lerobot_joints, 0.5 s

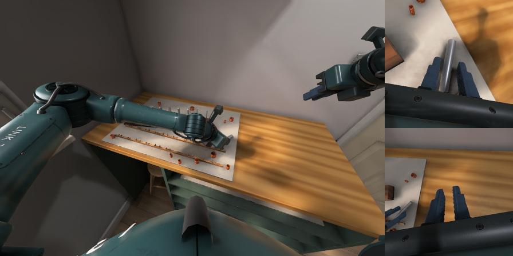R joints 126 79 -102 120 -99 76 42, 473 -349 233, 64 0 -76, 0 -100 0, 15. L joints 92 14 -107 101 -130 39 56, 479 -117 30, 42 -57 -70, -80 -60 0, 29. Torso joints 266. Base. Head 1 42. Camera 113 2 419, 74 2 -67, 3 -100 0
{"right_j1.pos": 126.0, "right_j2.pos": 79.1, "right_j3.pos": -102.4, "right_j4.pos": 120.0, "right_j5.pos": -99.2, "right_j6.pos": 76.2, "right_j7.pos": 41.9, "right_grip.pos": 14, "left_j1.pos": 91.9, "left_j2.pos": 14.4, "left_j3.pos": -107.4, "left_j4.pos": 101.3, "left_j5.pos": -129.5, "left_j6.pos": 39.4, "left_j7.pos": 56.2, "left_grip.pos": 26, "t1.pos": 266.5, "forward.pos": 0.0, "left.pos": 0.0, "turn_left.pos": 0.0, "pan.pos": 1.5, "tilt.pos": 42.0}

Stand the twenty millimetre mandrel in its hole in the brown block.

{"right_j1.pos": 126.0, "right_j2.pos": 79.0, "right_j3.pos": -102.5, "right_j4.pos": 120.0, "right_j5.pos": -99.1, "right_j6.pos": 76.1, "right_j7.pos": 41.9, "right_grip.pos": 14, "left_j1.pos": 90.6, "left_j2.pos": 13.5, "left_j3.pos": -107.6, "left_j4.pos": 99.8, "left_j5.pos": -130.3, "left_j6.pos": 39.0, "left_j7.pos": 56.0, "left_grip.pos": 26, "t1.pos": 265.9, "forward.pos": 0.0, "left.pos": 0.2, "turn_left.pos": 0.0, "pan.pos": 1.5, "tilt.pos": 42.0}
